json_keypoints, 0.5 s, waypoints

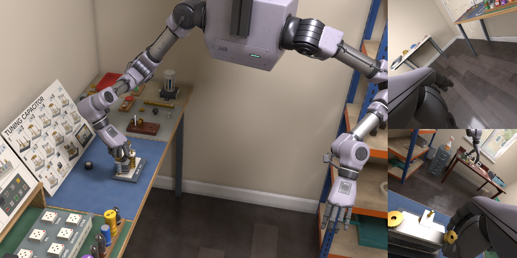R 369 -346 106, 1 0 -100, 3 100 0, 23, tips 15 28 124, 22 65 125, 5 66 125, -11 40 66, -27 38 59. L 328 449 126, 0 0 -100, -100 0 0, 96, tips 15 12 123, 26 -105 124, 5 -106 125, -16 -106 122, -40 -102 103. Base. Camera 1492 469 1158, -76 -34 -56, -43 90 4
{"right": {"points": [367.9, -345.7, 225.7, 368.2, -367.3, 105.7, 369.3, -324.6, 105.7], "thumb": [15.4, 27.5, 123.9], "index": [22.0, 64.6, 125.2], "middle": [5.0, 65.7, 125.1], "ring": [-11.3, 40.0, 65.6], "little": [-27.0, 37.5, 59.1]}, "left": {"points": [328.3, 449.1, 246.5, 270.4, 449.2, 126.4, 386.4, 449.2, 126.5], "thumb": [15.0, 12.0, 123.1], "index": [25.9, -105.4, 124.4], "middle": [5.0, -106.2, 125.3], "ring": [-16.1, -106.3, 121.7], "little": [-39.7, -102.0, 103.2]}, "base": [0.0, 0.0, 0.000]}

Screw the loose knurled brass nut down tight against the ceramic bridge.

{"right": {"points": [369.4, -346.7, 225.8, 361.6, -356.3, 105.8, 376.3, -336.9, 105.8], "thumb": [16.3, 41.3, 120.9], "index": [21.5, 58.2, 123.4], "middle": [5.0, 58.2, 122.6], "ring": [-11.3, 40.0, 62.6], "little": [-27.0, 37.5, 56.1]}, "left": {"points": [328.3, 449.1, 246.4, 270.3, 449.1, 126.4, 386.3, 449.1, 126.4]}}
